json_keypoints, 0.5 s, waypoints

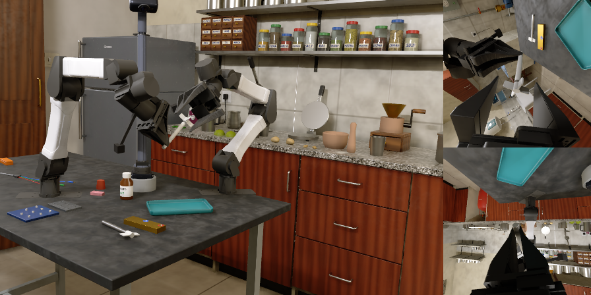R 286 52 213, -37 72 -58, -81 -56 -17, 11. L 219 117 272, 77 -44 -46, -9 64 -77, 70. Camera 1540 -62 412, -96 22 -16, 21 98 4
{"right": {"points": [330.6, -35.0, 282.6, 298.1, 60.1, 215.2, 273.3, 43.0, 210.0]}, "left": {"points": [126.8, 170.0, 326.8, 215.3, 145.6, 237.3, 223.5, 88.4, 306.5]}}

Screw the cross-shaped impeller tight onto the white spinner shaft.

{"right": {"points": [330.3, -35.7, 281.8, 295.8, 58.0, 214.1, 274.9, 43.6, 209.7]}, "left": {"points": [134.4, 157.1, 344.3, 211.9, 122.4, 257.0, 232.8, 109.9, 290.3]}}
